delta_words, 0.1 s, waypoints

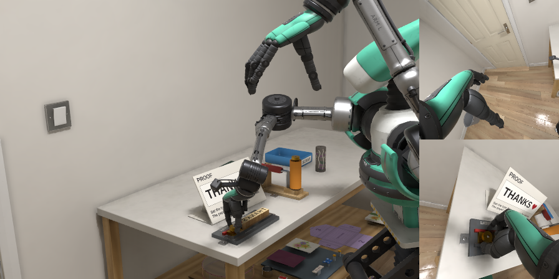R 44 616 1347, -1 100 1, -38 -1 92, 21, tips 15 22 124, 15 72 126, 6 44 72, -10 40 64, -21 39 58. L 131 142 914, -1 100 0, 100 1 -4, 96, tips 15 12 123, 21 -106 124, 4 -106 125, -13 -107 122, -28 -104 102. Base. Camera 652, -1 25 97, 100 4 0

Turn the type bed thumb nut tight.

R right 2 ccw 17 close 1t501499500i500500500m500500501r500500501l500500501 L away 1 tipaway 0 B500500500
